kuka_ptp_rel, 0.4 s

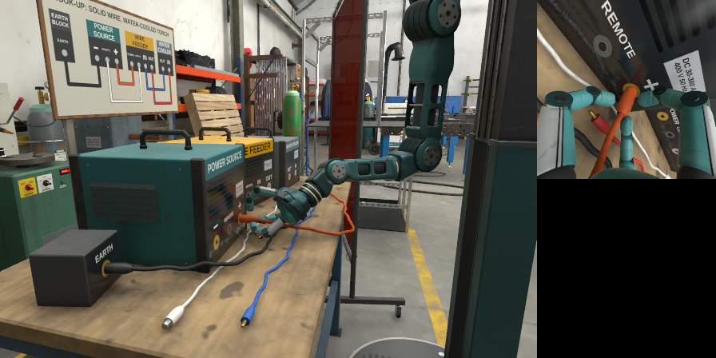R joints -32 -6 96 15 -38 63, 503 201 52, 93 0 -38, 19 -87 46, 36, tips 0 -26 137, 23 13 136, -23 13 137. Torso joints 714. Base. Camera 233 1003 344, 26 -94 -22, -96 -27 -1

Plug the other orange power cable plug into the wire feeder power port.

PTP_REL {A1 -0.73, A2 -4.52, A3 13.47, A4 -4.44, A5 -10.66, A6 7.47}
